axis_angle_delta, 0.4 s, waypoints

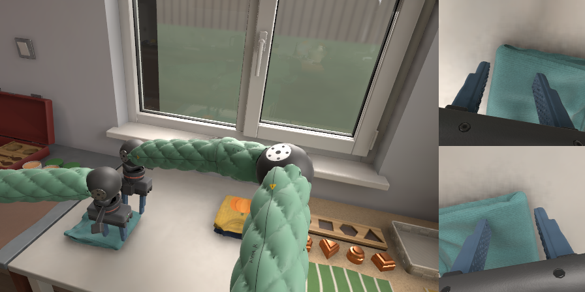R 759 161 53, -13 3 -99, 0 -100 -3, 50. L 637 159 53, 12 4 -99, 0 100 4, 50. Base. Camera 104 -228 686, 88 14 -46, 20 -98 7

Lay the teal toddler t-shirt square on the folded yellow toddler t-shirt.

right position: 0.0 -0.4 -2.1; rotation: 1.00 0.03 0.00 1.7
left position: -0.1 -0.4 -2.1; rotation: 0.99 -0.11 -0.01 1.7
base: 0.0 0.0 0.0
